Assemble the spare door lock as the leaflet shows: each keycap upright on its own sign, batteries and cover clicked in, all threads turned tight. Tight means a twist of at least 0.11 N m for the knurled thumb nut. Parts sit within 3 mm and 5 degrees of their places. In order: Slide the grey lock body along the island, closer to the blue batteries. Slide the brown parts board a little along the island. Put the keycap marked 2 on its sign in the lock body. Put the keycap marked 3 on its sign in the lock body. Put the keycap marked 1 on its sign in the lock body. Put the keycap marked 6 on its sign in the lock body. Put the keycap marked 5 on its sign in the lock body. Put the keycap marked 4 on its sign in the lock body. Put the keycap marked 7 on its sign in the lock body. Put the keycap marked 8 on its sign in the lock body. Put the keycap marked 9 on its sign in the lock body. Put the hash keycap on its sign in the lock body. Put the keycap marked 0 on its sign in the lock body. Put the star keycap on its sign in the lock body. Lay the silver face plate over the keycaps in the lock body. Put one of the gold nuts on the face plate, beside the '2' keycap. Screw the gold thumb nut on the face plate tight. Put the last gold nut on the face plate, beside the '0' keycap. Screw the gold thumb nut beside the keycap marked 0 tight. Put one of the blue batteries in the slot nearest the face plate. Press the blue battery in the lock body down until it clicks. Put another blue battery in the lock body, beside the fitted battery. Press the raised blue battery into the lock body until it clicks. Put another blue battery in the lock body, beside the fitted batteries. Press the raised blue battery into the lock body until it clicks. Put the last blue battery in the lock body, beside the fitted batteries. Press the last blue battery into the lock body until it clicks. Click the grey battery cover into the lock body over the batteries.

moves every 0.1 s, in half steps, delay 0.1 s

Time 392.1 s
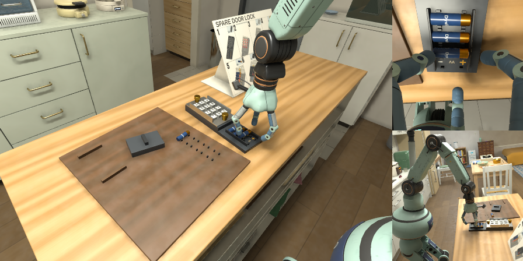C539 R547606383500600500598500519067t500459646i536521646m464521647e563470339

R520504514
R506508505
R500512500
R500514500
R500516500
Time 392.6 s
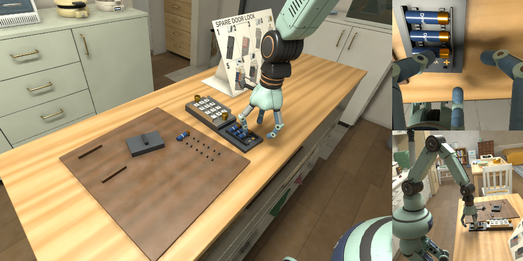C539 R552608387500600500598500519067t500458646i536521646m464521647e565472342

R500514500
hold
hold
R500508500t500500501
hold
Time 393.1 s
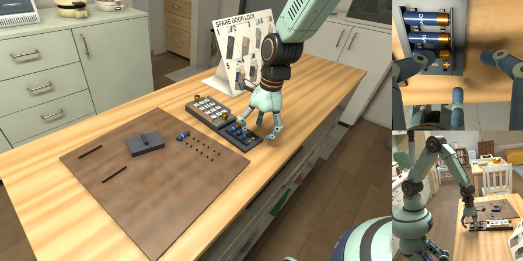C539 R552609387499600500598501519067t500459646i536521646m464521647e565472342

R500506500
R501494498
R500478500t500499501
R493456499
R480442496500498497500
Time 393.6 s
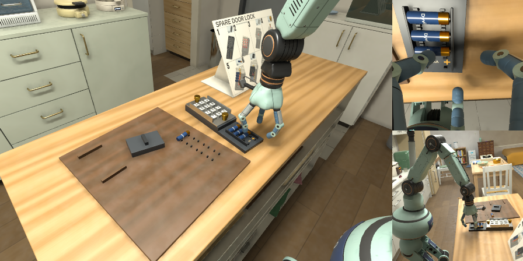C539 R551606387499600500598501519067t500458647i536521646m464521647e565471341

R450456495500496497500t500500499
R420478493497494497500
R396492491495494496500
R384498489497492497500
R377500489497492497500
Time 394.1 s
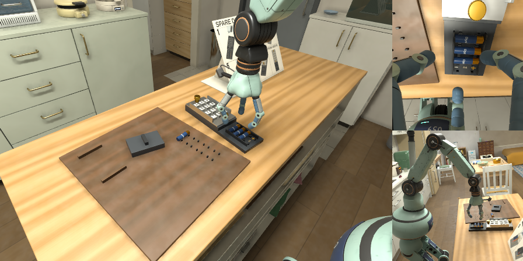C539 R531598385503600498597498524067t500458646i536521646m464521647e560469335

R378500487497492497500
R385504488496492499500
R397510490497494500500
R425526493499494502500
R454538496499496502500
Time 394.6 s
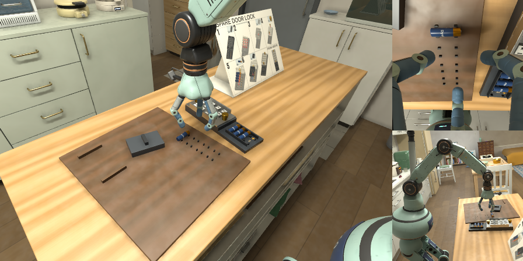C539 R501599381505600496595496531067t500458646i536521646m464521647e544479336

R479536501
R494526501
R500514500
R501504498500500500500
hold
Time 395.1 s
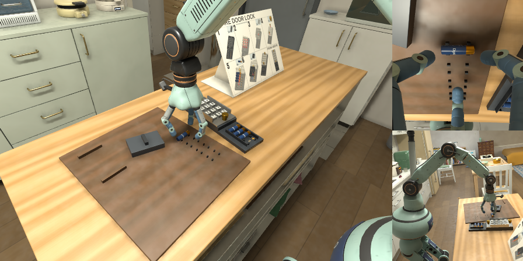C539 R497606381505600495595497532067t500458646i536521646m464521647e539485338

hold
R500504500
R502512501
R502522501
R500526500
R500524500
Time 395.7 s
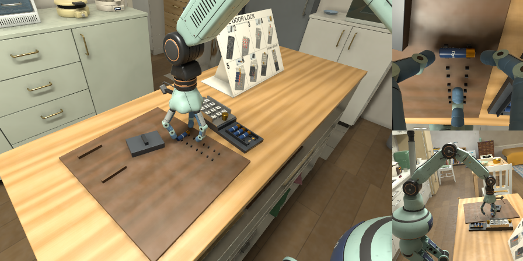C539 R497610381505600495595496532067t500458646i536521646m464521647e538487339

R500520500
R500512500
hold
R500502500
Rt500505501i496497501m505497500
Rt500512501i491494501m510494500
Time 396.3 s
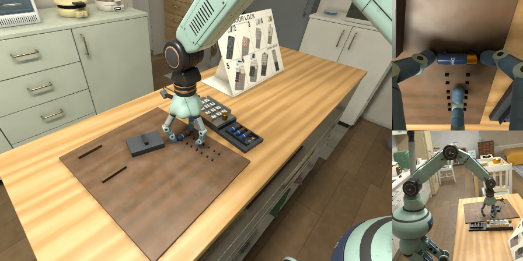C539 R497613381505600496595496532067t500458646i535521646m464521647e537489340

Rt500512500i490493500
Rt500503499i496497499m504497499
Rt500504498i493495498m505497498
hold
Rt500507498i491493497m505497498
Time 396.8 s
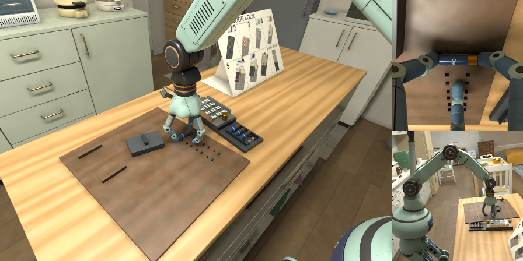C539 R497613381505600496595497532052t500465647i532519647m474515646e537489340

Ri491493498
hold
hold
R500500500
R500496500
R500484500
